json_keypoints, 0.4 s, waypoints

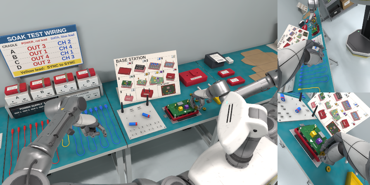R 524 -357 53, -1 -2 -100, 98 18 -1, 13, tips 16 36 134, 26 65 135, 6 65 135, -11 45 63. L 512 321 231, 0 14 -99, -6 99 14, 0, tips 27 -85 102, 31 -119 131, 6 -44 70, -11 -41 63. Base. Camera -112 455 998, 65 -40 -65, -54 -84 -1
{"right": {"points": [524.5, -355.1, 173.4, 507.3, -359.9, 53.6, 539.7, -354.0, 53.3], "thumb": [16.2, 35.9, 134.0], "index": [26.1, 65.5, 135.1], "middle": [5.8, 64.5, 134.9], "ring": [-10.7, 44.7, 62.6]}, "left": {"points": [511.7, 303.5, 349.8, 511.2, 330.6, 232.5, 512.5, 310.9, 229.6], "thumb": [27.2, -85.3, 102.3], "index": [31.2, -118.8, 130.9], "middle": [5.6, -43.6, 70.3], "ring": [-10.6, -41.1, 63.3]}, "base": [0.0, 0.0, 0.000]}

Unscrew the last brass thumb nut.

{"right": {"points": [525.0, -357.2, 173.4, 516.5, -363.6, 53.5, 532.3, -350.9, 53.4], "thumb": [17.1, 49.4, 130.0], "index": [24.6, 58.8, 133.1], "middle": [5.9, 58.7, 132.5], "ring": [-10.6, 45.4, 60.6]}, "left": {"points": [511.9, 303.5, 349.8, 511.4, 330.6, 232.4, 512.7, 310.9, 229.6], "thumb": [27.3, -85.5, 102.6], "index": [31.2, -119.0, 130.9], "middle": [6.3, -43.3, 69.6], "ring": [-10.5, -40.2, 64.1]}}
